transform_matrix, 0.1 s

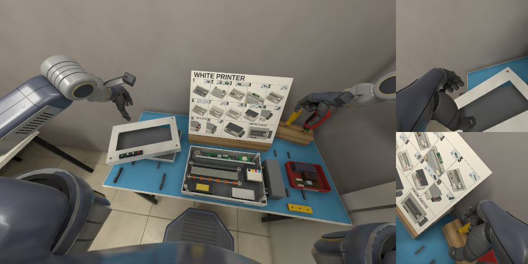R 537 -359 1043, -2 3 -100, 93 38 0, 42, tips 15 8 124, 15 85 125, 6 44 74, -10 40 66, -22 39 59. L 441 335 1072, 4 -4 -100, -92 -38 -2, 68, tips 15 -5 124, 21 -88 126, 3 -88 126, -12 -88 122, -27 -90 109. Base. Camera 106 11 1431, 60 9 -80, 15 -99 0
right matrix: -0.376 0.927 -0.017 0.537 0.926 0.376 0.029 -0.359 0.033 -0.005 -0.999 1.043; gripper: 0.042; thumb: 0.015 0.008 0.124; index: 0.015 0.085 0.125; middle: 0.006 0.044 0.074; ring: -0.010 0.040 0.066; little: -0.022 0.039 0.059
left matrix: 0.379 -0.925 0.041 0.441 -0.924 -0.380 -0.036 0.335 0.049 -0.025 -0.999 1.072; gripper: 0.068; thumb: 0.015 -0.005 0.124; index: 0.021 -0.088 0.126; middle: 0.003 -0.088 0.126; ring: -0.012 -0.088 0.122; little: -0.027 -0.090 0.109
base: 0.000 0.000 0.000

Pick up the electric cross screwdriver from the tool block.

right matrix: -0.141 0.990 -0.010 0.565 0.990 0.141 0.015 -0.402 0.016 -0.008 -1.000 1.048; ring: -0.010 0.040 0.065
left matrix: 0.379 -0.925 0.041 0.441 -0.924 -0.380 -0.035 0.335 0.048 -0.024 -0.999 1.072; middle: 0.004 -0.088 0.126; ring: -0.012 -0.089 0.122; little: -0.028 -0.091 0.109
